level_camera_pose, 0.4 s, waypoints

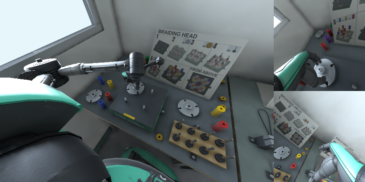R 365 140 113, 0 100 0, 51 0 86, 96, tips 15 -12 123, 21 106 124, 4 106 125, -13 107 122, -28 104 102. L -39 372 353, 0 100 -1, 36 -1 -93, 46, tips 15 -17 124, 23 -78 125, 6 -78 125, -10 -40 63, -22 -40 58. Base. Head 31 43. Camera 461, -6 77 63, 100 8 0
R591535278500600500551500586096t500500500i500500500m500500500r500500500l500500500 L490593338500600499536499407046t500500500i500500500m500500500r500500500l500500500 B500500500 E500500

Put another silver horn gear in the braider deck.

L488584354500600499531499405031t500488499i500508500m500507499r500500502l502500501
